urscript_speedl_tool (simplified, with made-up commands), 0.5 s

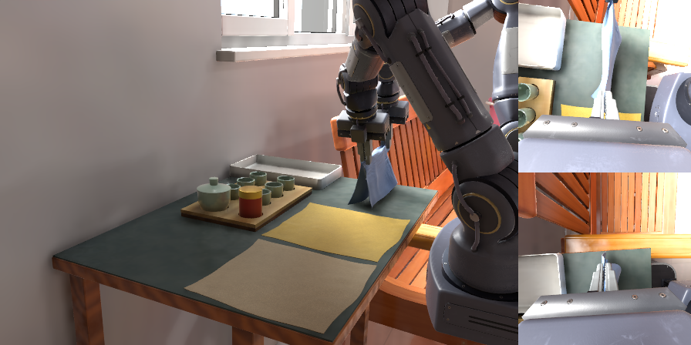R 351 285 1350, 14 95 28, 89 1 -47, 3. L 260 287 1178, 20 91 36, 88 -1 -47, 2. Base. Camera 411, 0 27 96, 100 0 0

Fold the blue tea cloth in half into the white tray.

right: speedl(in_tool([0.017, -0.003, -0.046, 0.00, 0.00, -0.03]), a=5)
right: rq_move(243)
left: speedl(in_tool([0.020, 0.002, -0.042, 0.01, 0.00, -0.02]), a=5)
left: rq_move(253)
set_base([0.000, 0.000, 0.000])
